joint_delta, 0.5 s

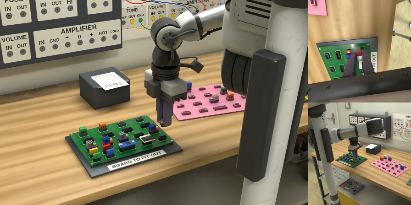R joints 82 102 -102 141 -91 73 155, 538 -73 71, 0 0 -100, -99 12 0, 15. Torso joints 611. Base. Camera -144 604 628, 64 -61 -47, -68 -73 2

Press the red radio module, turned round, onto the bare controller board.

R490493487511481496595485 B500500500
